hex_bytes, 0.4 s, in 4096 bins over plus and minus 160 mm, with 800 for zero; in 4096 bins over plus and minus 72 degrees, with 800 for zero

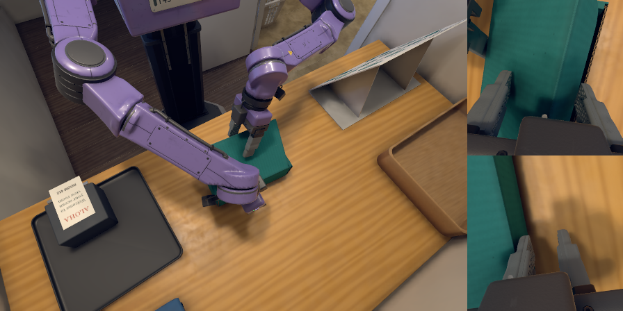R 97 654 185, 27 95 14, 45 0 -89, 28. L 59 582 313, -17 93 -33, -47 22 86, 71. Base. Camera 713, 6 90 42, 100 -7 0

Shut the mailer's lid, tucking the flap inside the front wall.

800800800800800800B447D281F88A7D37FB7F4466800800800
